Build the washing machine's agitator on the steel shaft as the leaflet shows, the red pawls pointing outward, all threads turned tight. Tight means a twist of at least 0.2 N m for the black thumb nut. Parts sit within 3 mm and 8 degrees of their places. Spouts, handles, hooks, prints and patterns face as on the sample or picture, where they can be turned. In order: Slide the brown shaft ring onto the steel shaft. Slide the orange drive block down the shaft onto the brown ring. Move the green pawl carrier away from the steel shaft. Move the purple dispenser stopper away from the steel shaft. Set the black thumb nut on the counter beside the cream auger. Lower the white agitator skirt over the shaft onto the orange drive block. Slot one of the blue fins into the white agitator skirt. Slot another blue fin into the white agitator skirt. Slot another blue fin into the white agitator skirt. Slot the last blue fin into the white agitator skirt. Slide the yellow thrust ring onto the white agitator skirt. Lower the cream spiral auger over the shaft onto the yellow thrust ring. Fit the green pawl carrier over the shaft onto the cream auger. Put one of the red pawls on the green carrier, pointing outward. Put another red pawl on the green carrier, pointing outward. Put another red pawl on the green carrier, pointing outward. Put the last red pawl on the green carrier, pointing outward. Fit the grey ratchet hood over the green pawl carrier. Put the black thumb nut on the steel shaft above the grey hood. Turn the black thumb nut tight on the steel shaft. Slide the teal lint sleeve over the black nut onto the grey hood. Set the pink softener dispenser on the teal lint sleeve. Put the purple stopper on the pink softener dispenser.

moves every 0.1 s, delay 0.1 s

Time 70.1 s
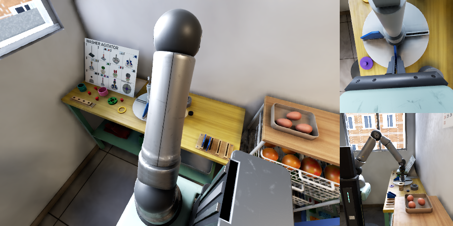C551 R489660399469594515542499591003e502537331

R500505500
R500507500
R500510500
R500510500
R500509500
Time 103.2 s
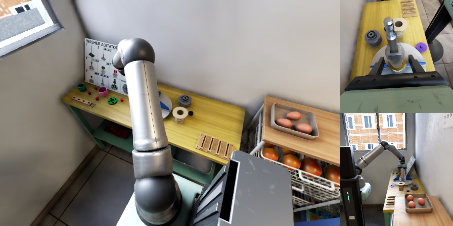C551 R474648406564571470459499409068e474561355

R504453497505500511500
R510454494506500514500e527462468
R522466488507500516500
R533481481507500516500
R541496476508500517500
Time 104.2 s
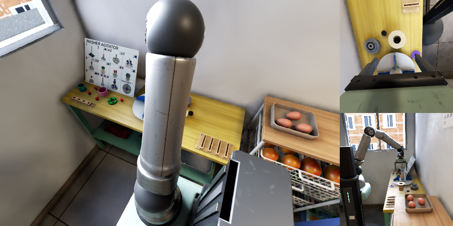C551 R504634388513599494459499409105e503528314

R522540488505501510500
R512536493503500506500
R504528497
R502518499
R500509500
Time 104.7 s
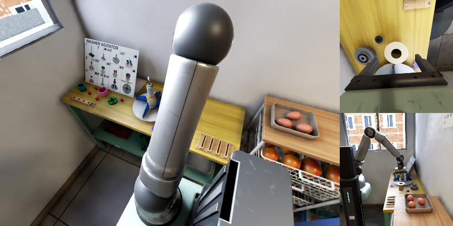C551 R512652382500600500459500409105e511531317

hold
hold
hold
R500509500
R500518500
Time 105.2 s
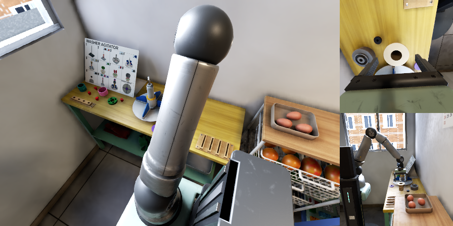C551 R513656382500600500459500409105e512532319

R500520501
R500516500
R500509500
hold
hold
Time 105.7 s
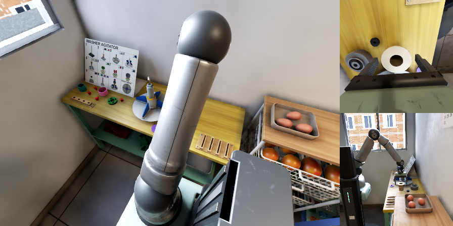C551 R512663382500600500459500409105e514535323

R500500500500500500471
hold
hold
hold
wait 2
R500492500
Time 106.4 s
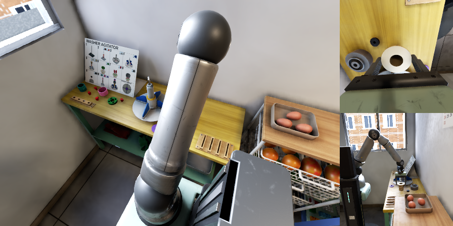C551 R512663382500600500459500409082e513535323

R499482501
R497470502
R494461504
R487454507
R482451510
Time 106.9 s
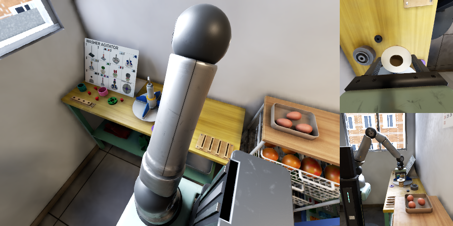C551 R511650383500600500459500409082e510531317

R478449513
R477449513e489493487
R476450514
R476451515
R472452516
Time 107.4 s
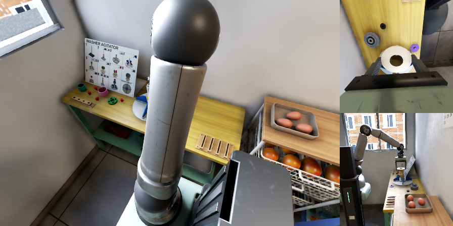C551 R499623390500600500459500409082e502525308

R470455517
R467459519
R466463520
R469470518
R473479515
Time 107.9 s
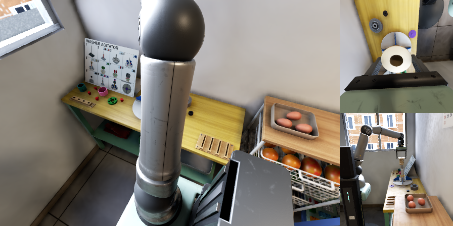C551 R481597401500600500459500409082e497527314

R479493512
R485508509
R492524505
R497536502e505504508
R500538501
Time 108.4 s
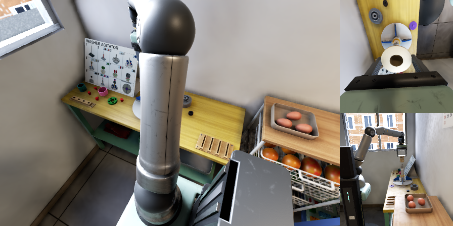C551 R472598406500600500459500409082e496529319

R500535500
R500525499
R500515500
R500507500
hold
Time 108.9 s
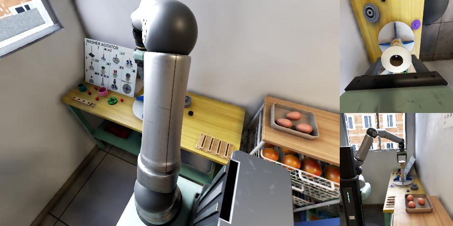C551 R472615406500600500459500409082e497531323

hold
hold
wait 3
R500504500
R500508499501500500500
R500509499
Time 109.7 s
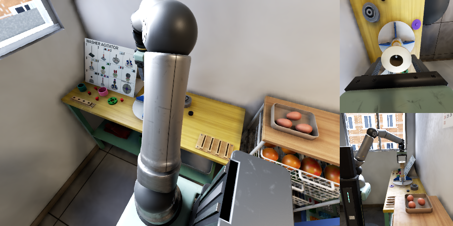C551 R472616406500600500459500409082e498531323

R500506500
R500504500
hold
hold
R500503500
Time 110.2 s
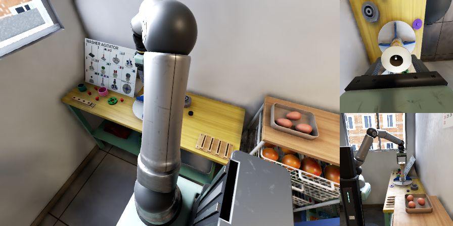C551 R472618406500600501459501409082e497531323

R500502500
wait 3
R500502500499500500500
R500502499
R501502499
R502502499
R502502501
R502502502
R501502502499500500500
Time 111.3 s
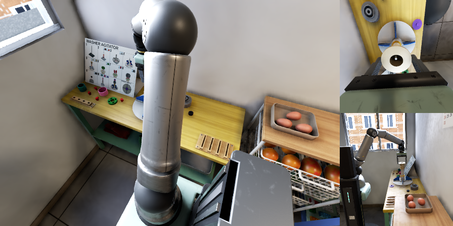C551 R472618406500600501459501409082e498532324

R499500502
R498499501
R498499501
R498499499
hold
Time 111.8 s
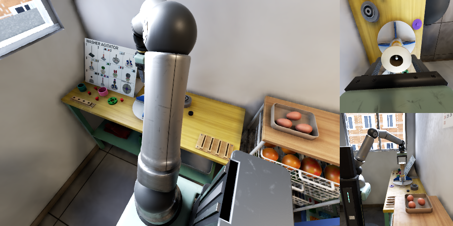C551 R472618406500600500459500409082e497532324

R500499498
R501500498
R501500499
R501500501
hold
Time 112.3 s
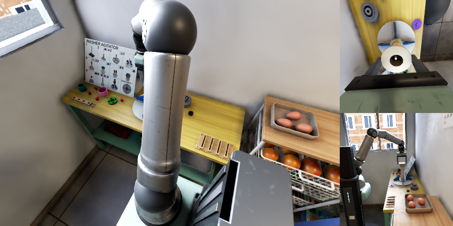C551 R472618406500600500459500409082e497532324

hold
hold
R500500500
R500501500
hold
hold
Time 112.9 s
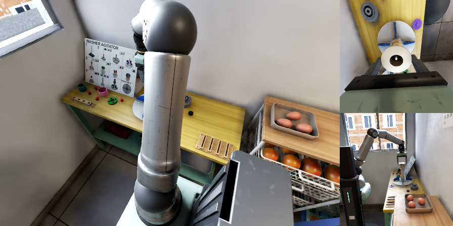C551 R472619406500600500459500409082e498532324

R500500500
hold
R500502500
R500509500
R500517500
R500527500
R500532500
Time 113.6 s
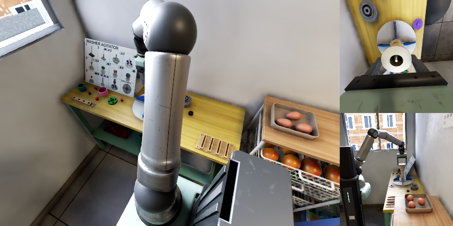C551 R472623406500600500459500409082e498533325

R500528500e505508511
R500520500
R500514500
R500510500
hold
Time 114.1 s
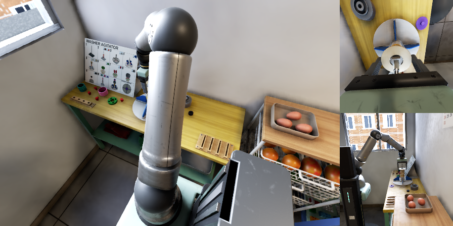C551 R472636406500600500459500409082e499536331

R500502500
hold
hold
R500501500
R500500500500500500517
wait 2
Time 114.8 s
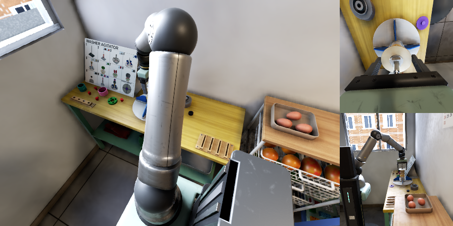C551 R472637406500600500459500409099e499536331

hold
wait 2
R500491500
R500480500
R499468500
R497458501
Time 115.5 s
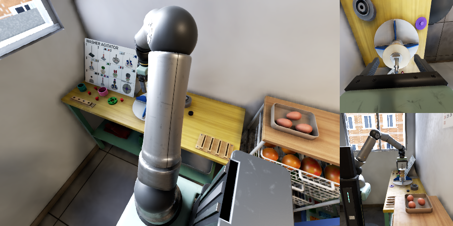C551 R472629406500600500459500409099e498534327

R494449501
R490444502
R484443504
R477445505e493500502
R470449507
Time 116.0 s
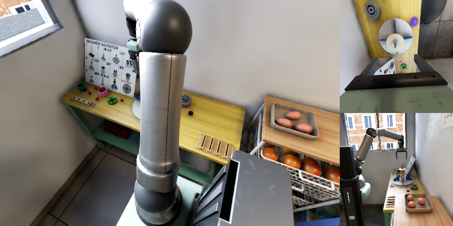C551 R466601408500600500459500409099e495531322

R464455508
R456464510
R451475511500500500482
R449495512
R449515512
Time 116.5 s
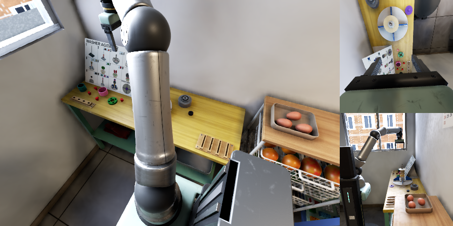C551 R444581413500600500459500409081e486536331

R454532511
R459543510
R464549508
R468552507e487519517
R473553506
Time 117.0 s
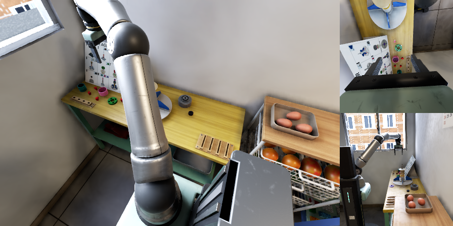C551 R419605419500600500459500409081e471549345

R477555506
R479556504
R483558504
R487558503
R490559502
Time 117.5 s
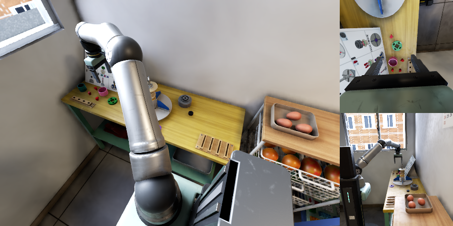C551 R409637421500600500459500409081e465560353

R494559501e496523514
R497557501
R499549501
R499540499
R500528500
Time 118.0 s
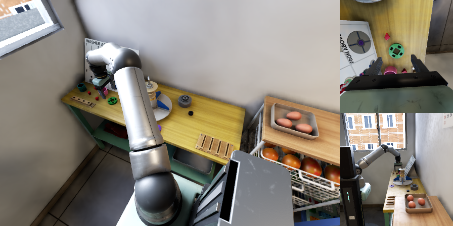C551 R407663421500600500459500409081e463570358

R500517501
R500508500
hold
hold
hold
R500509500
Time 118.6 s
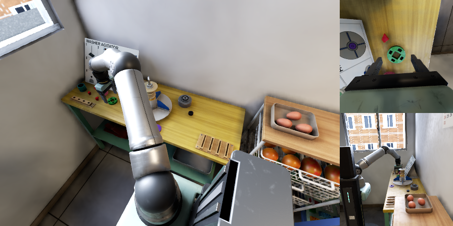C551 R407670422500600500459500409081e462574360

R500517499
R500519499
R501515500
R500509500
R500503500
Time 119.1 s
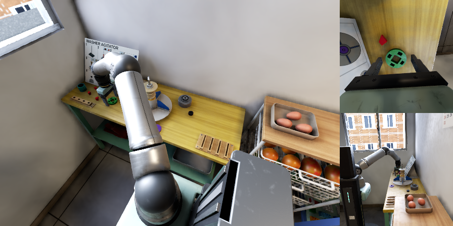C551 R407677421500600500459500409081e461578361

hold
R500500500500500500471
hold
hold
hold
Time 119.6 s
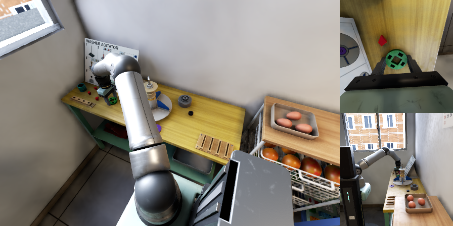C551 R407678421500600500459500409058e461578361

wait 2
R500491500
R502480500
R506468499500498500500
R512460498500496500500e516476493
R521454495500493500500
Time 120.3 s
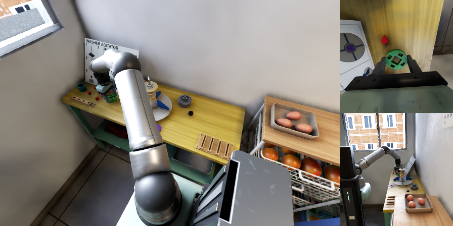C551 R409668421500600500461500408058e465570359

R529452493499490500500
R533450492499488500500
R535451492499488500500
R536452492500489500500
R537454492500489500500
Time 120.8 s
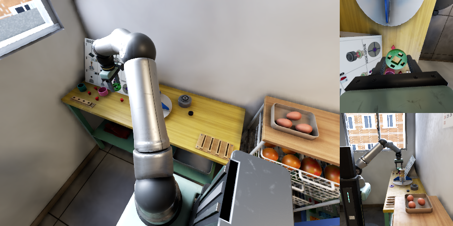C551 R424643417500600500478500402058e477555351

R540456492499488500500e529476478
R542458491499488499500e529478477
R545461490500488499500
R547465489500488500500
R548470490499489500500
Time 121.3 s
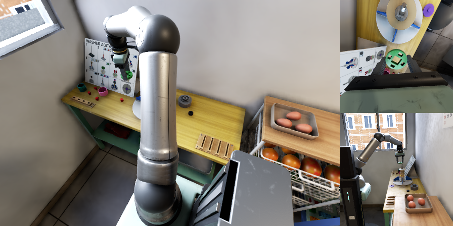C551 R446620412500600500500500400058e492540337

R547475490499490500500
R540484491500491500500
R532494493500493500500
R520512496500496499500
R511527498500498499500
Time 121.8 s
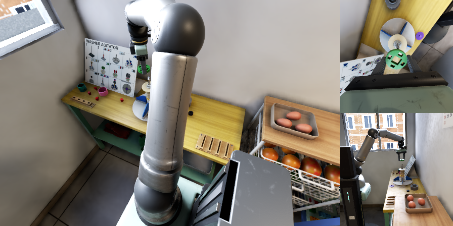C551 R469609407499600500518500402058e502533324

R504535499e508507509
R501536500
R500528500
R500518500
R500508500
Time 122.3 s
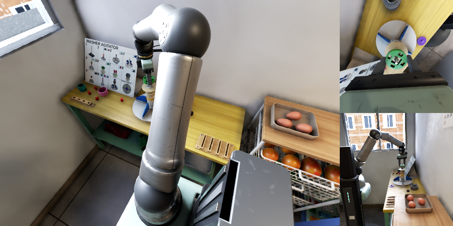C551 R472625406500600500520500402058e505535328

R499503500
hold
hold
hold
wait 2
R501504500
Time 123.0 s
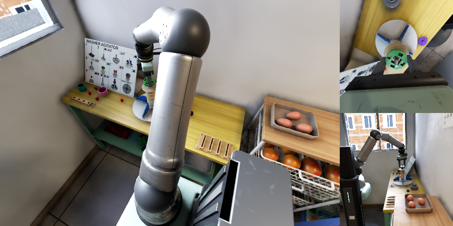C551 R472627406500600500520500402058e505536328

R501508500501500500500
R500509500
R500507500
R500505500
hold
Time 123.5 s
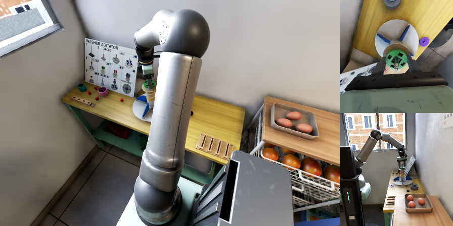C551 R472631406500600501520501402058e505536329

hold
hold
R500502500
R500505500
R500506500
R500504500
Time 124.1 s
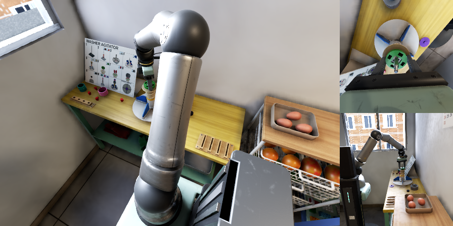C551 R472633406500600501520501402058e505537330

R500502500
hold
hold
R500501500500500500517
R500500500
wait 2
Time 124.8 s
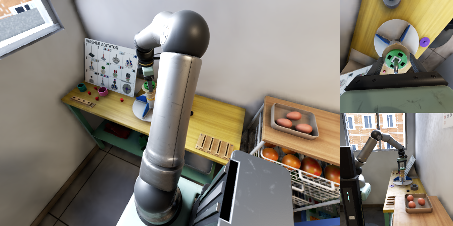C551 R472633406500600501520501402075e505537330

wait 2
R500491500
R499481500
R495473501
R489472504500501500500
R479484507
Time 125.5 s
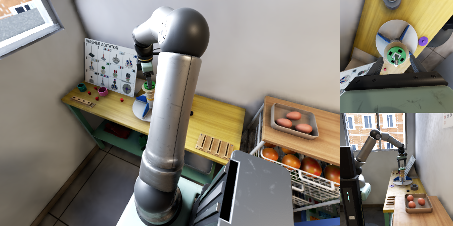C551 R471626406500600501520501402075e504535328

R470500509500501500500
R462517512499502500500
R456528513500502500463e484522532
R453534514500502500500
R452534514
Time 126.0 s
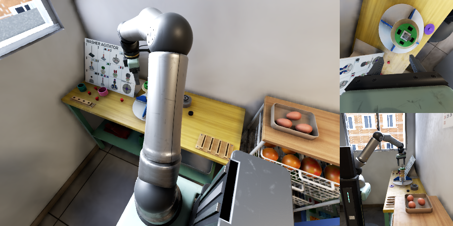C551 R451630413500600500517500401042e495544341

R451535515500501500500
R453536514500502501500
R459541512
R468546510501502500500
R479545506
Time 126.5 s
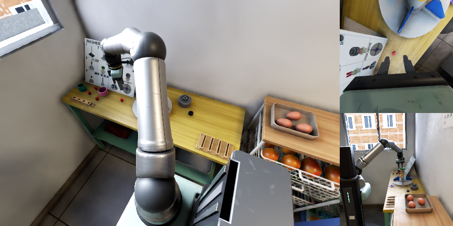C551 R427651420500600499514499401038e479561356

R489539503
R497528502
R499518501e501510506
R500508500
hold
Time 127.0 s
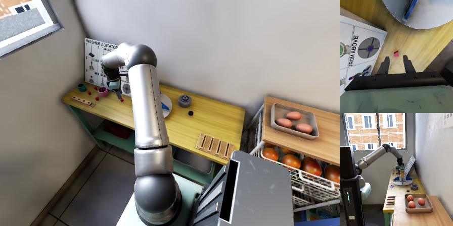C551 R422667422500600500513500401038e476569360

hold
hold
R501509500500501500500
R501518500
R500519500
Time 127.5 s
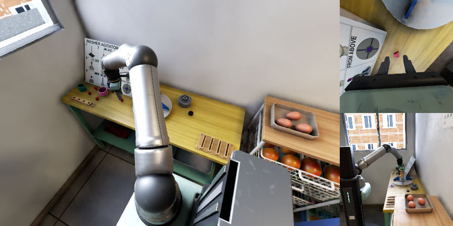C551 R423670422500600500512500401038e475571361

R499514500
R500509500
hold
hold
R500499500500500500471
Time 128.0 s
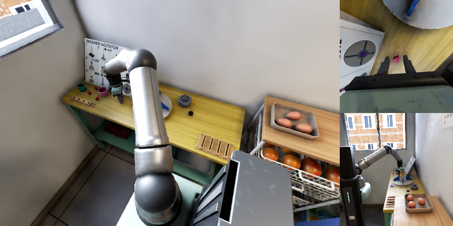C551 R422676422500600500512500401038e475573362

hold
hold
hold
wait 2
R500492500
R501482500
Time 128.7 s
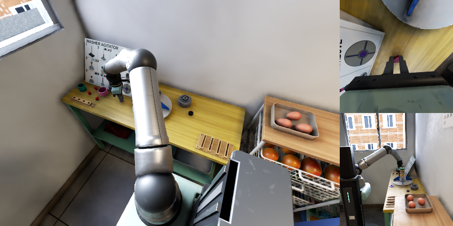C551 R422675422500600500512500401015e475573362

R504470499500502500500
R507462498499503500500
R514455495499505500500
R523452492500507500500
R531453490500509500500e525467478
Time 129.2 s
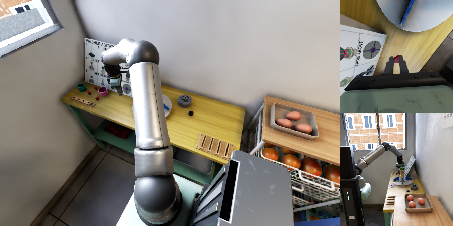C551 R427655420500600500506500400015e481558354

R536456489499509500500
R538458489499509500500
R537458488500509500500
R538458488500509500500
R538458488499508500500
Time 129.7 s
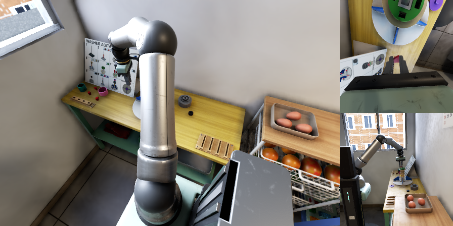C551 R447631414500600501489500401015e493541338

R538459488499508500500
R538461488500509500500
R538467488500510499500
R535477489499510499500
R530497491499511500500
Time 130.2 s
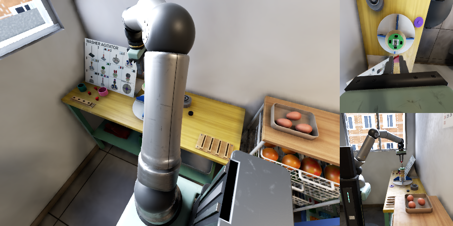C551 R466612407500600501474501404015e497532325

R523515493500510500500e508497492
R514527496500507500500e508502500
R507531498500504500500
R503526499
R501517499
